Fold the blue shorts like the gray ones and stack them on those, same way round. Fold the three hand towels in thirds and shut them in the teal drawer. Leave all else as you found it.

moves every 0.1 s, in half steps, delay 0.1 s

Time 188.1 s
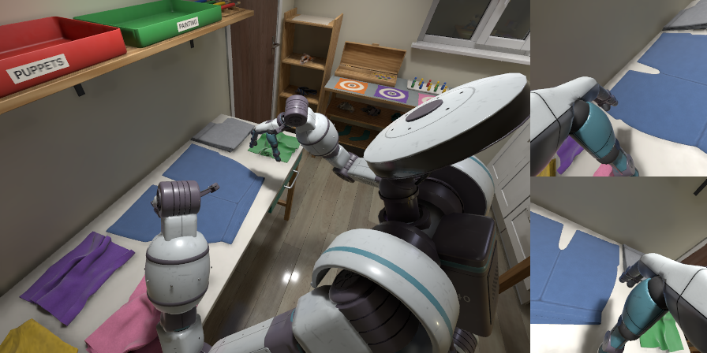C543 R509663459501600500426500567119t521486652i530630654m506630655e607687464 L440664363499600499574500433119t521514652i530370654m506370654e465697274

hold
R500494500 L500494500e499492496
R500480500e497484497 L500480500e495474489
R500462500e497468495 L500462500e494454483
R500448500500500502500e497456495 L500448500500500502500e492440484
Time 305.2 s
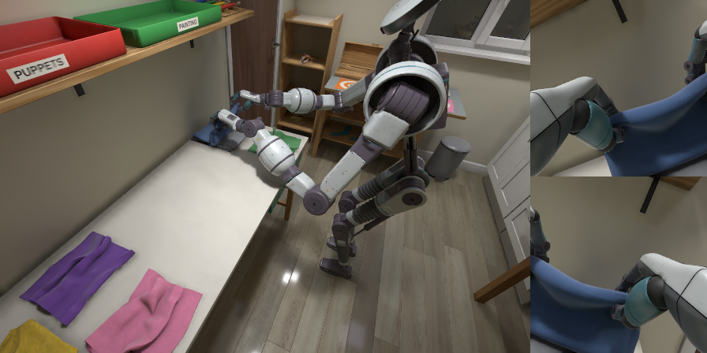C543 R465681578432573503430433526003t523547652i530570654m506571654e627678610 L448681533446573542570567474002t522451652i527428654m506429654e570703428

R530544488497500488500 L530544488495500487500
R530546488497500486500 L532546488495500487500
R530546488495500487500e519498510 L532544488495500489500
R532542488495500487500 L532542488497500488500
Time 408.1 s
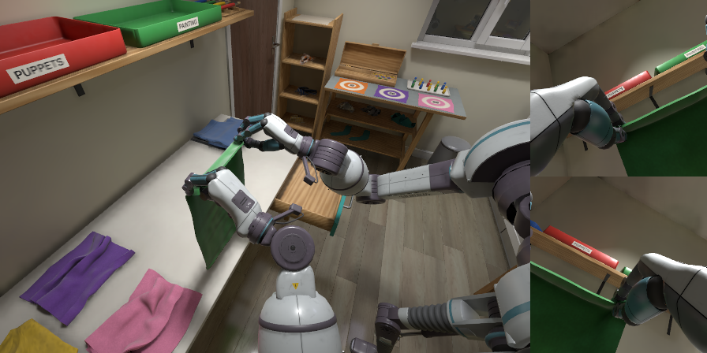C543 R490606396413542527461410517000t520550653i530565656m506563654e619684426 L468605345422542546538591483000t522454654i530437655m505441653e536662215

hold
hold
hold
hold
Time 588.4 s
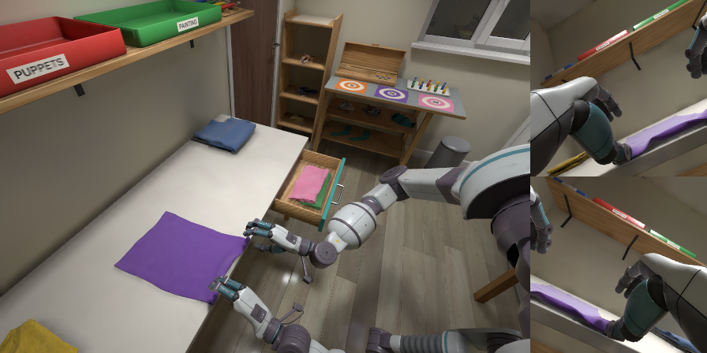C543 R500699374416547526457412519057t521519653i530597655m505597654e644673426 L478698325424546546543588481058t522481654i530403655m506403655e624711234

Le496502493
hold
Le493500489
hold
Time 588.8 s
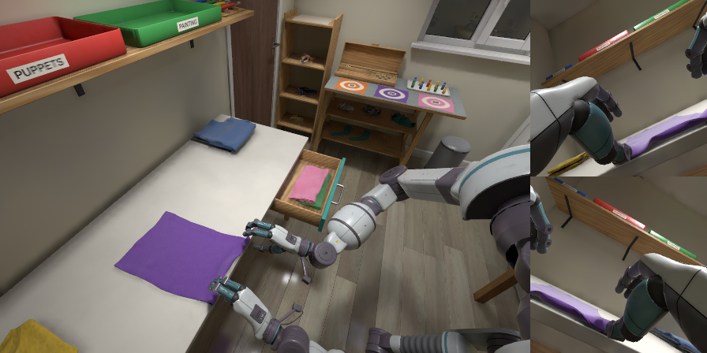C543 R500700373416547526457412519057t521519653i530597655m505597654e644674426 L478698325424547546543588481058t522481654i530403655m506403655e623711232

Le490500486
hold
Le486500479
hold
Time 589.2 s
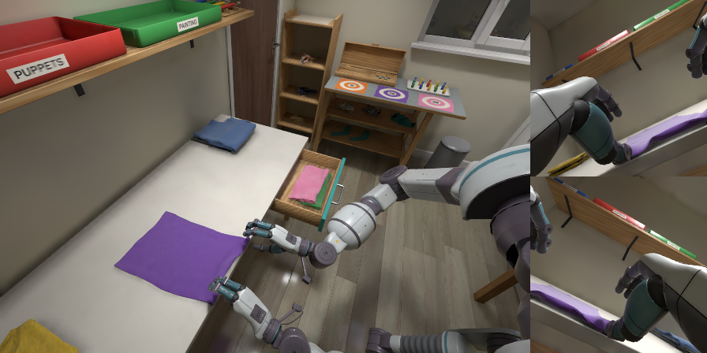C543 R500700373416547526457412519057t521519653i530597655m505597654e644673426 L478699325424547546543588481058t522481654i530403655m506403655e622711230

Le478500469
Le471500458
Le462498450
Le458496447
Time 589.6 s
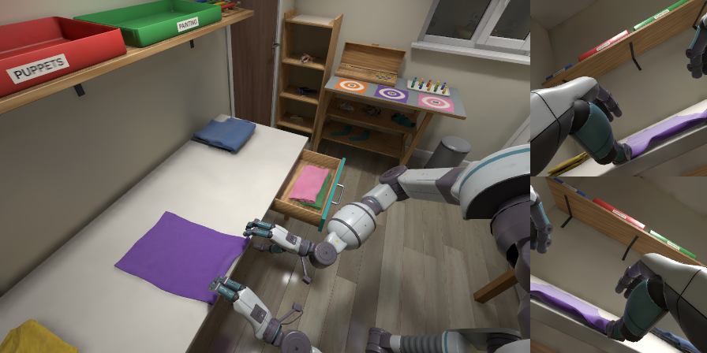C543 R500700373416547526457412519057t521519653i530597655m505597654e644673426 L478698325424546546543588481058t522481654i530403655m506403655e616711222

Le450494443
Le445490438
Le439488437
Le435484440
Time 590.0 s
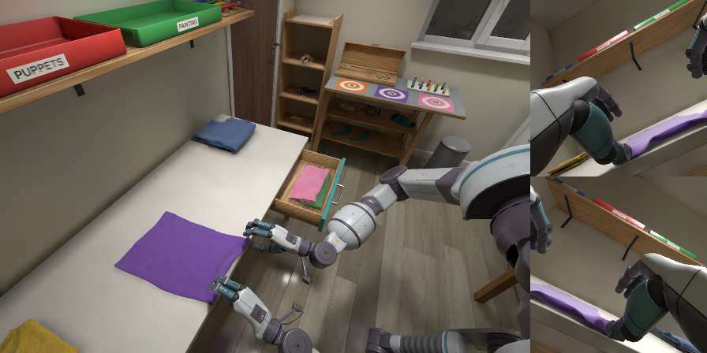C543 R500700373416547526457412519057t521519653i530597655m505597654e644674426 L478698325424546546543588481058t522481654i530403655m506403655e608710213

Le434482443
Le430478446
R500502500500500502500i500501500m500501500 L502504500498500500500t500501500i500499500m500499500e433476449
R508512498502500510500 L507512496502500510500e457480461
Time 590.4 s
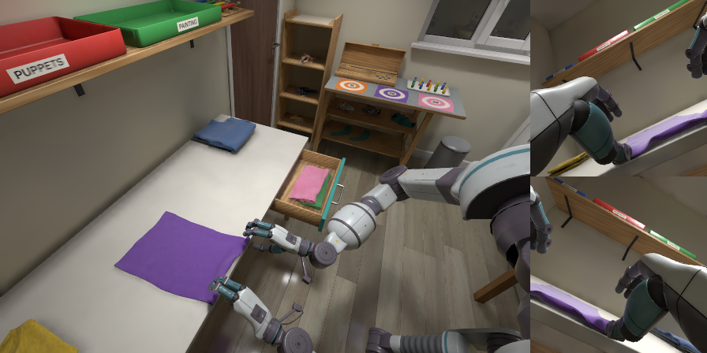C543 R500700373416547526457412519057t521519653i530597655m505597654e644674426 L478698325424546546543588481058t522481654i530403655m506403655e594706201

R517526494507500521500 L515526492509500518500t499500500e481488474
R522538490511500526500t500499500i500501500 L522538490511500526500t500501500
R522544490514500530500 L523544492512500530500
R515534492510500524500 L517534496510500524500
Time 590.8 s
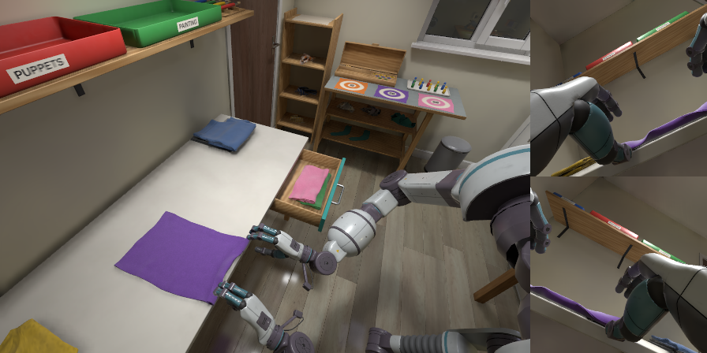C543 R504706372409530529473405512059t521518653i530598655m505598654e645679421 L482704323417530548527595488059t522482654i530402655m506402655e586702193

R507520496 L506520499
hold
L500500500500500500500
R500500500
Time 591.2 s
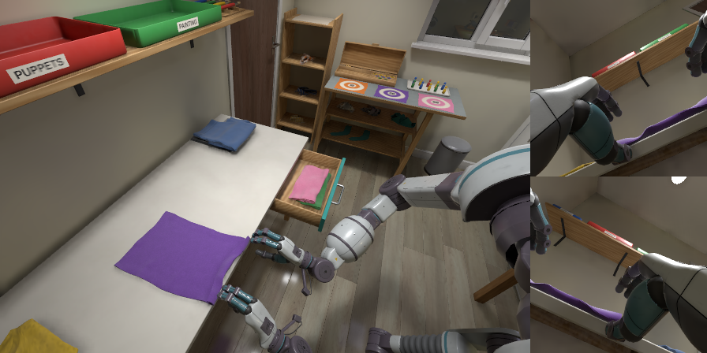C543 R504708371408524529478403510059t521518653i530598655m505598654e645680419 L482706323416524549522597490060t522482654i530402655m506402655e584702193

hold
R487506497500498502500m500501500 L492506508500504500500i500499500m500499500
R469514493500496502500 L485514520502512501500i500499500m501500500
R457518492501494504500t500499500i500501500 L474520529504516501500m500499500
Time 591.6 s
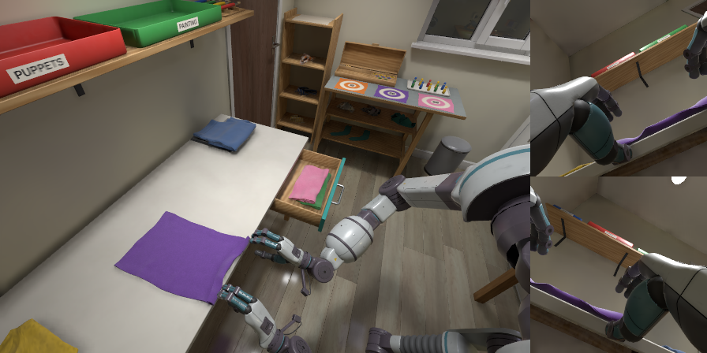C543 R503708371407524529478403509060t521518653i530598655m505598654e644681419 L482707324417524551522597490060t522482654i530402655m506402655e583702193

R453520493501494504500i499500500 L469520531504518501500m500500499
R453518495499492504500i500501500e458504490 L469518531504518501500t500501500i500499500m500499500
R454516497499492502500 L469516531504518501500
R451512500499494502500 L465514534504516499500
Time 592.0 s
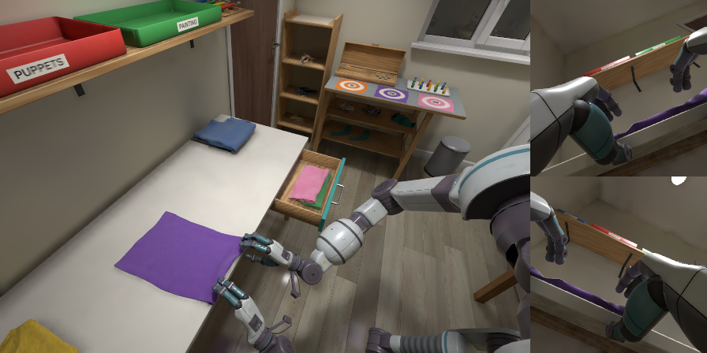C543 R493712369405521524481402508061t521517653i530599654m505599654e636683416 L476711331424520561519598491061t522483654i530401655m506401654e570700195

R447510501500494500500 L459510535502514500500t500500499
R447508503500494500500 L457508534502512500500e454494530
R456510505 L462510528501510498500e462494528
R468514504498496500500 L472514521t500499500
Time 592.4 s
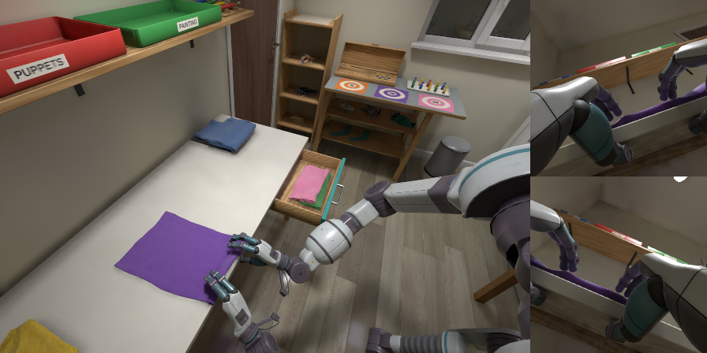C543 R481715370404520520481402508062t521516653i530599654m505599654e626684412 L467714339431519569519598492062t522483653i530401655m506401655e557697202

R481518505 L482518511
R491526504t500501500i500499500 L491524504500502500500i500501500m500501500
R494522501 L495522503500502500500
R498514500 L499514502
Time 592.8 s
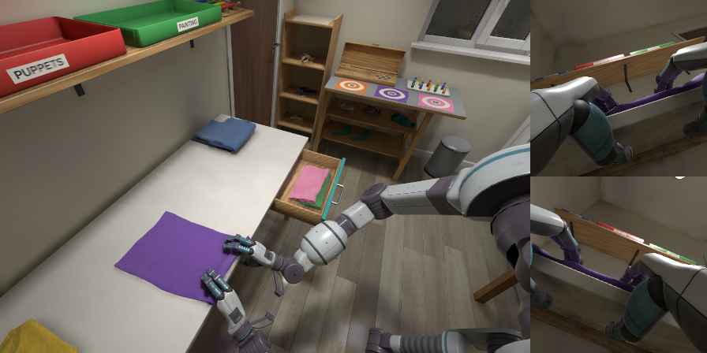C543 R478719370404520519482402508061t521517653i530599654m505599654e623685411 L464717341432519570518598492061t522483653i530401655m506401655e554697205

R506508499 L506508499
R513502495t500501500m500499500 L513502493i500501500m500501500
R520498491 L520500491
R524500490 L524498490
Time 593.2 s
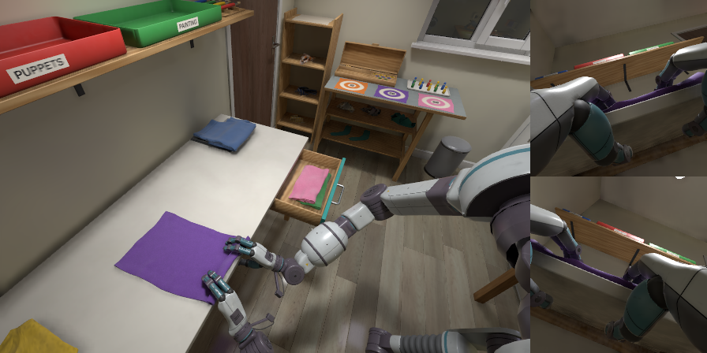C543 R480720370404520519481402508060t521517653i530598655m505598655e624685410 L466719340432520570519598491060t522483653i530402655m506402655e554697205

R528500489 L528498487
R528500487t500502500i500499500m500499500 L528500487t500499500
R528500487t500500499e515498509 L530500486
R528500489t500502500i500498500 L526500487t500498500i500501500m500501500
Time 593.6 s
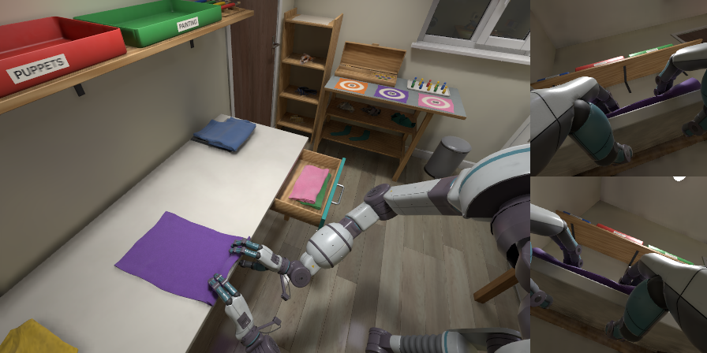C543 R486720367404520519481402508058t521518653i530598655m505597654e628686411 L472718338432520570519598491060t522482653i530402655m506402655e557697201

R526500489t499500500i500499500 L526500489t500494500i500504500m500502500
R524500490t500502500i500499500m500499500 L524498490t500499500i500501500m500501500
R524496488t499500500 L524496490
R524496490t500501500 L526496489t499502500e521502486
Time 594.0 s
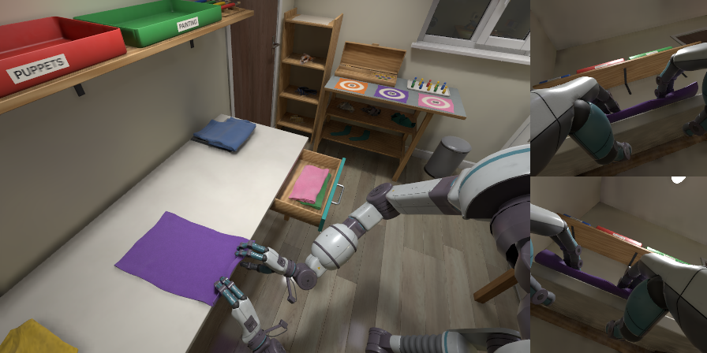C543 R492720365404520519481402508056t521520653i530597655m505596654e632685412 L478718335432520570519598491055t522480653i530404655m506404655e561697196

R526496487 L526498487
R520498491500500500500 L520498491
hold
hold
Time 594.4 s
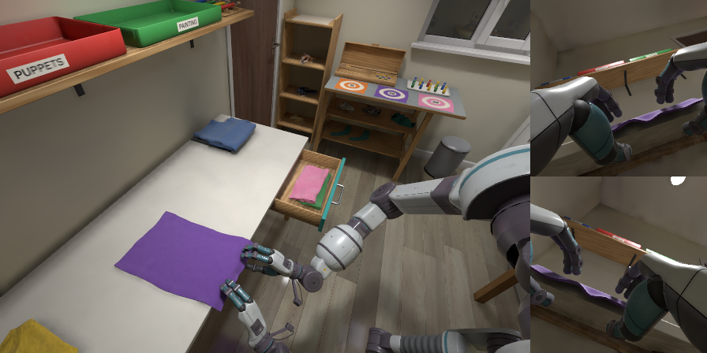C543 R496719363404520519481402508056t521520653i530597655m506596654e635685412 L482717333432520570519598491056t521480653i530404655m506404655e564697194

hold
hold
R500498500
hold
